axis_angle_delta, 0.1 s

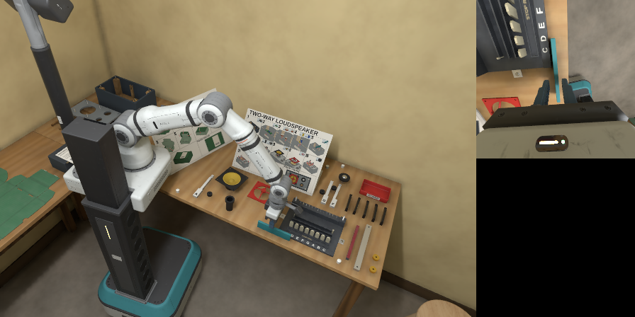R 44 -616 866, 0 1 -100, -99 17 0, 24. Base. Camera -832 -686 2012, 71 19 -68, 31 -95 5

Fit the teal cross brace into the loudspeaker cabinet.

position: -0.2 -0.1 -1.9; rotation: -0.98 0.13 0.14 0.1
